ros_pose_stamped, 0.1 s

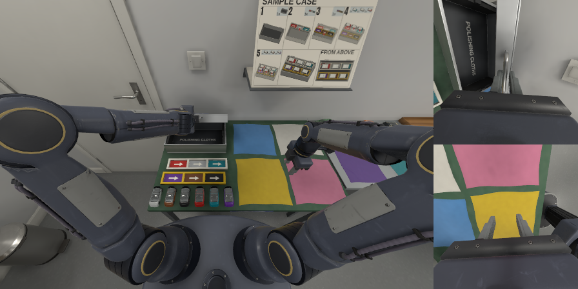R 360 -319 141, 0 0 -100, -100 0 0, 46. L 570 118 240, 79 1 -61, 61 0 79, 15. Base. Head 0 52. Camera 47 -1 705, 61 0 -79, 0 -100 0
right_pose: {position: {x: 0.3601, y: -0.3193, z: 0.1413}, orientation: {x: 0.708, y: -0.706, z: 0.000, w: 0.000}}
right_gripper: {position: 0.0461}
left_pose: {position: {x: 0.5702, y: 0.1185, z: 0.2397}, orientation: {x: 0.634, y: 0.635, z: 0.314, w: 0.311}}
left_gripper: {position: 0.0145}
base: {forward: 0.0000, left: 0.0000, turn_left: 0.000}
head: {pan: 0.001, tilt: 0.909}

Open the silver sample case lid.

left_pose: {position: {x: 0.5833, y: 0.1181, z: 0.2513}, orientation: {x: 0.633, y: 0.634, z: 0.317, w: 0.312}}
left_gripper: {position: 0.0143}
base: {forward: -0.0002, left: 0.0001, turn_left: 0.001}
